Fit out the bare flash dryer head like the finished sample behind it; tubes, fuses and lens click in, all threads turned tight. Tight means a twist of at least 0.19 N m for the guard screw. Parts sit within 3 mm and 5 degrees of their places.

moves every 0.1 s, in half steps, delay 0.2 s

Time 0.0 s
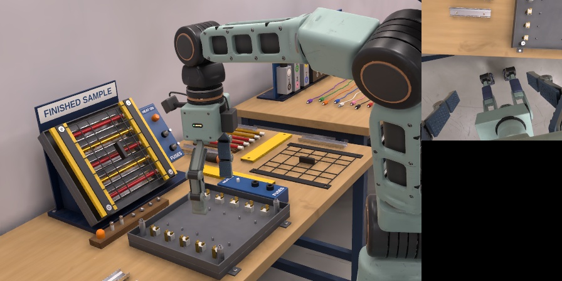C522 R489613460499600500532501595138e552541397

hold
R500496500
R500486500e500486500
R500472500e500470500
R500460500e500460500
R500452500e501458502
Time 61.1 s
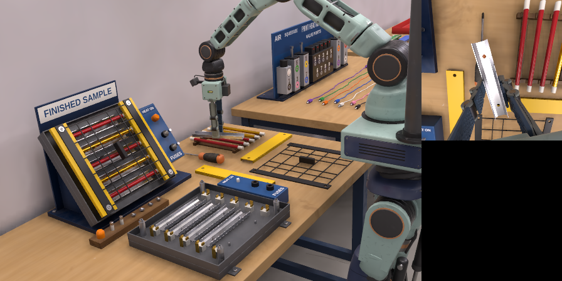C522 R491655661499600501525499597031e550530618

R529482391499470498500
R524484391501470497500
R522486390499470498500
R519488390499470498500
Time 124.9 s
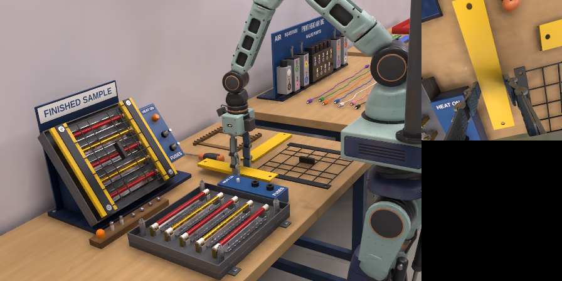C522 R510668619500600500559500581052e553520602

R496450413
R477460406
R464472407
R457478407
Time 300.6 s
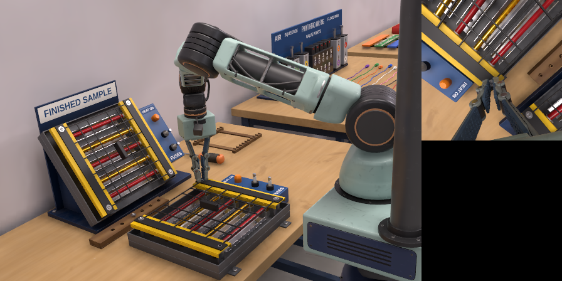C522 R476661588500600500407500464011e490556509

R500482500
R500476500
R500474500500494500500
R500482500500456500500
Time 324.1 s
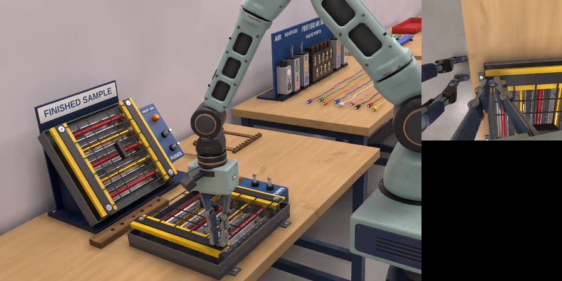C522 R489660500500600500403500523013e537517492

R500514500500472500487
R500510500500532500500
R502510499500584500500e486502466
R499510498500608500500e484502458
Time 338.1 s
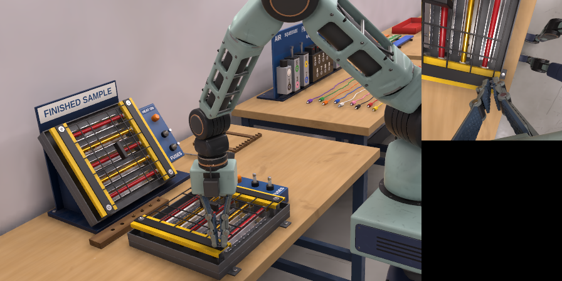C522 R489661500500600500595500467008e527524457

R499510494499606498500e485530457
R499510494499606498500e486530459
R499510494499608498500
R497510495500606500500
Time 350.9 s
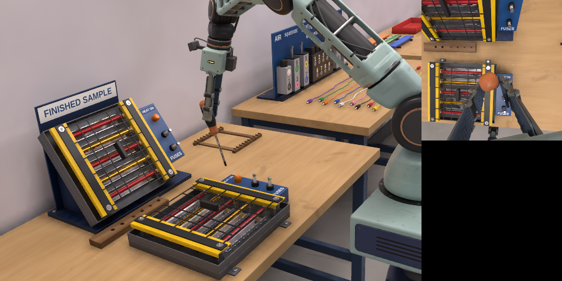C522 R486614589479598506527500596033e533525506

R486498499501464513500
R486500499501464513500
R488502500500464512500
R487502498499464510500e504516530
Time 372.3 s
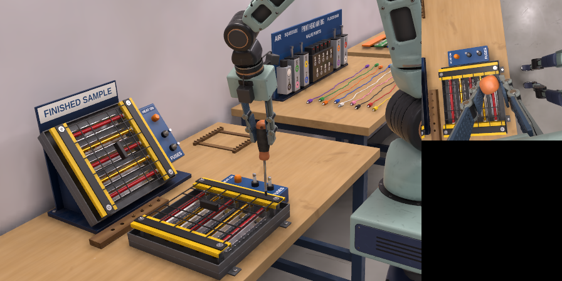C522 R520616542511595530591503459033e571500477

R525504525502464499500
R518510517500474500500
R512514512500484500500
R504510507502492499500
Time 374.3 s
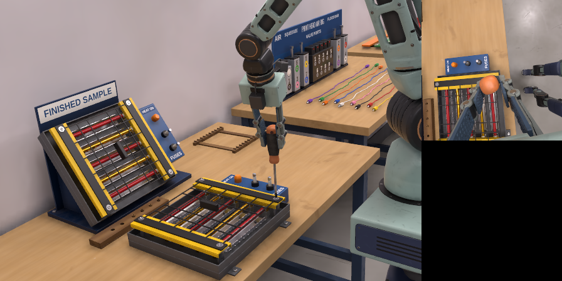C522 R525623550516595529585502448033e559503477

R500512500501540502500
R500512500500538500500
R498512501500536500500
R498512501498524501500
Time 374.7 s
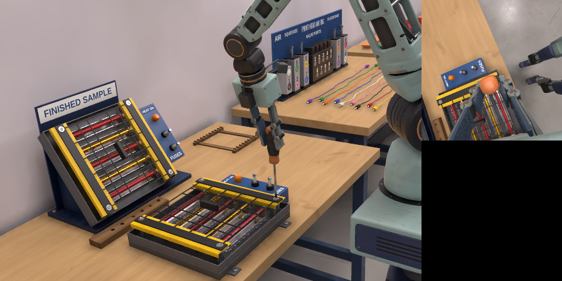C522 R525623550524594523564502423033e552506477

hold
hold
R500512500501518502500
R500512500498534501500
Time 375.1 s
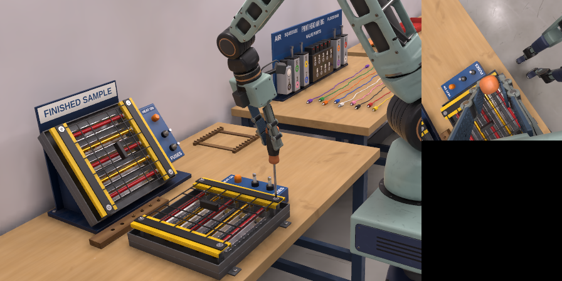C522 R524623550526594520556502417033e549507477

R499512503498540501500
R498512501500542500500
R500512500500542500500
R500512500500542500500
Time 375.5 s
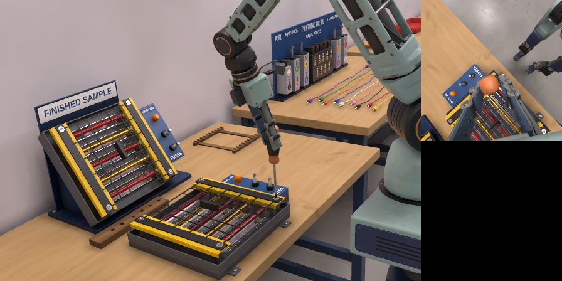C522 R524623551530595514537502407033e543511479

R501512502500542500500
R500512500500540500500
R500512500500528500500
hold
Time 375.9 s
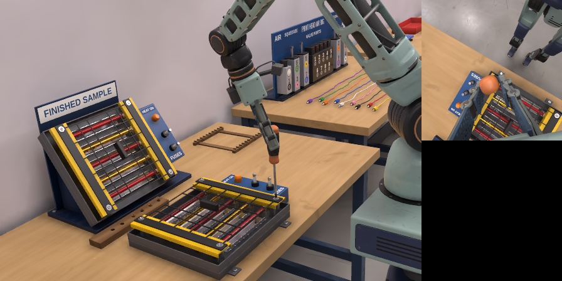C522 R524623551532594505509502400033e538514481

hold
R502494499
R501474502499506503500
R499456514500508507500
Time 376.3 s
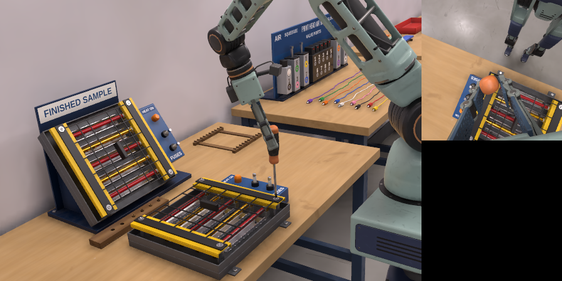C522 R524623551533594503502502400033e538514481

R495440534501510513500
R489442566504512521500
R484488588501514528500
R480510604501516532500
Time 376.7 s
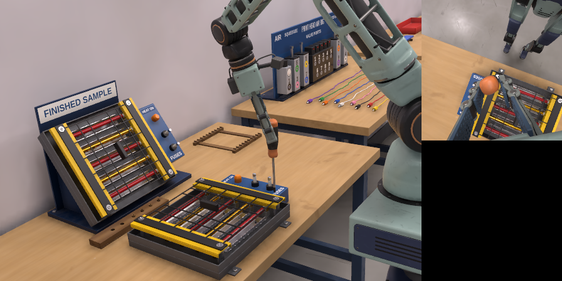C522 R524615556526597502497503400033e542512485

R482516605503516536500
R484520599506514536500
R481526599508514535500
R478532598509514534500
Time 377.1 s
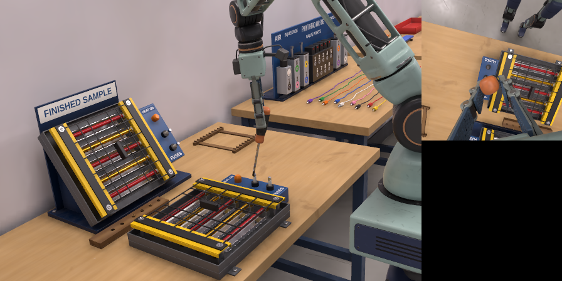C522 R520617578502600501484501401033e542516501

R477538596509514534500
R476542595509514534500
R475546593509516534500
R473550590511516533500
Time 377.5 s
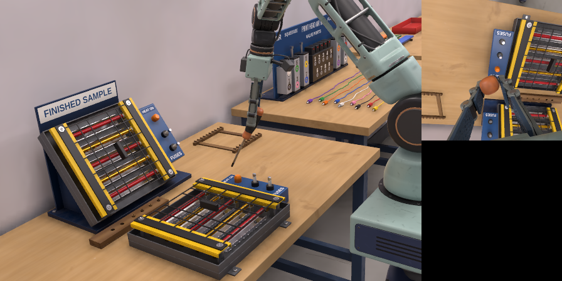C522 R515625600477597507474501403033e544523517

R472554588514514534500
R470556584514514534500
R467558584514514534500
R464562579515514533500e521562565
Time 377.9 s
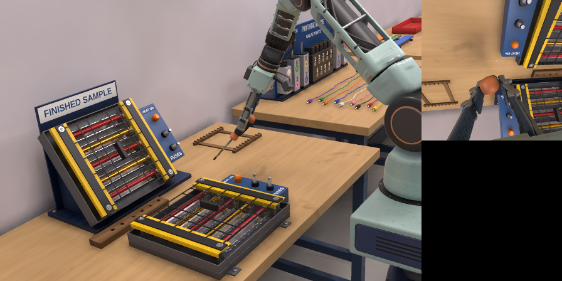C522 R510636619456588518463500407033e549533532

R462564575515514533500
R460564572515516533500
R459564570517516532500
R455562565519516531500
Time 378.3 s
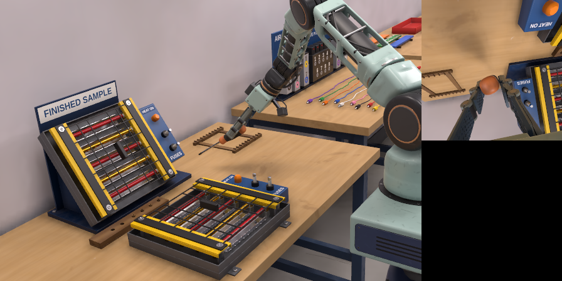C522 R502649637439573531454500411033e554547546

R454560559519516531500
R453558553518516529500
R454554547518514526500
R462542533515512521500
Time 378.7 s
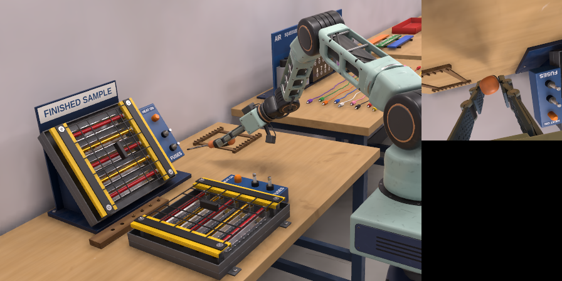C522 R493663651429553547444499417033e558568556

R476530517511508514500
R487516506
R493508500501502502500
hold
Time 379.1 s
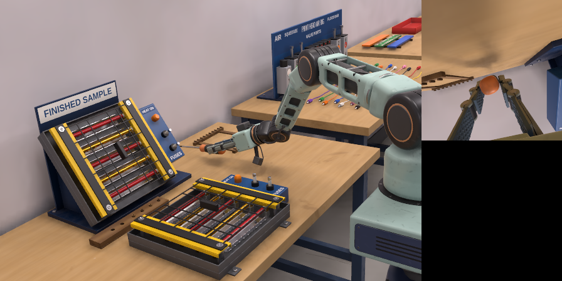C522 R487671657427538557438499421033e558583558

hold
R499514498501498502500e493516497
R497530499
R497534499
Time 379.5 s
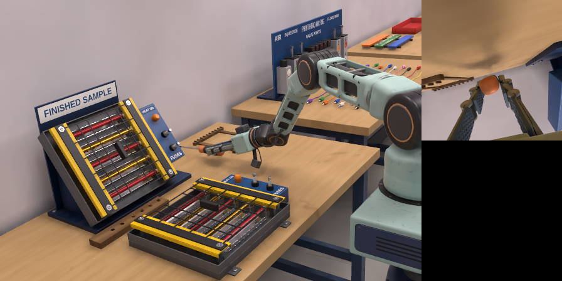C522 R486671657427538557438499422033e557584558

R499522498
hold
hold
hold
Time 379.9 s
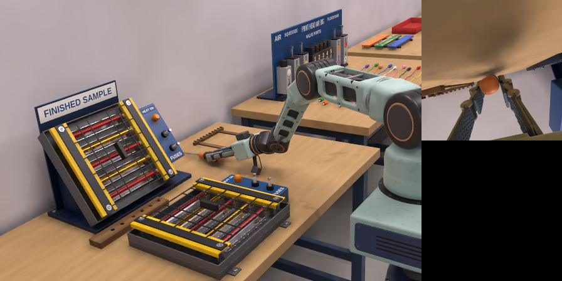C522 R486677657427537557438499421033e557589558

R500500500500500500510
hold
hold
hold
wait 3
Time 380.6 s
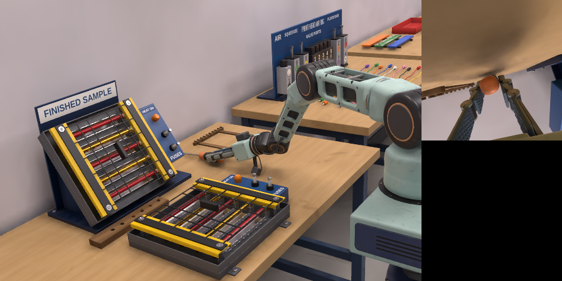C522 R486678657427537557438499421033e557589558

R500502500
R500490500
R500468500
R500438500500500500527
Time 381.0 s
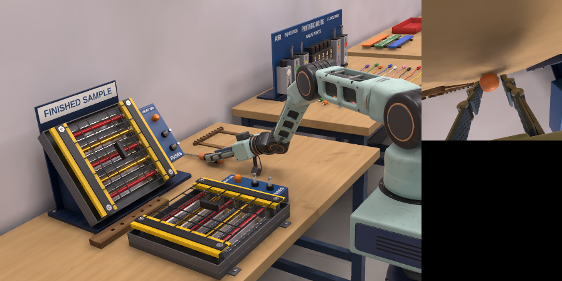C522 R486677657427537557438499421043e557588558

R499416498
R499410498
R500430500
R500458500
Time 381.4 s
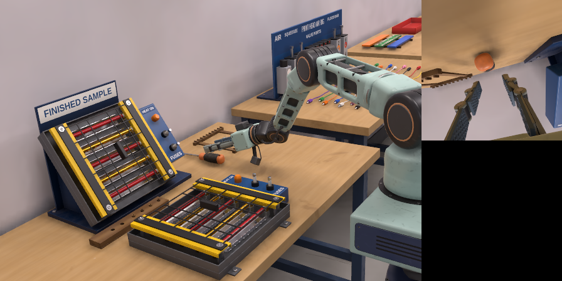C522 R486663657427537557438499421062e557573557

R500484500
hold
hold
hold
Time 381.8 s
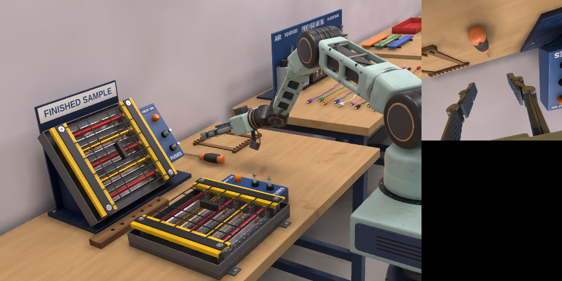C522 R486655657427537557438499421070e557569556

hold
hold
hold
hold
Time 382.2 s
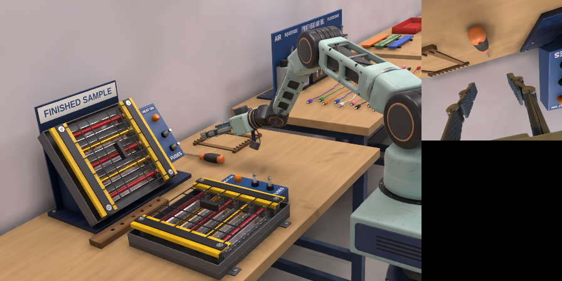C522 R486655657427537557438499421070e557569556

hold
hold
hold
hold
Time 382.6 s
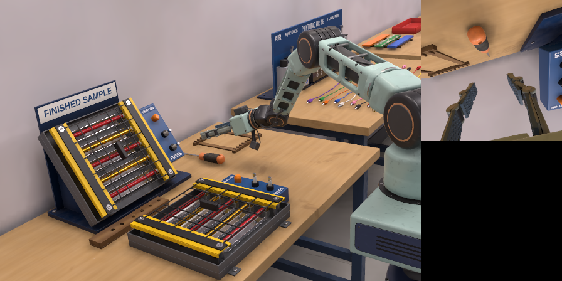C522 R486655657427537557438499421070e557569556

done
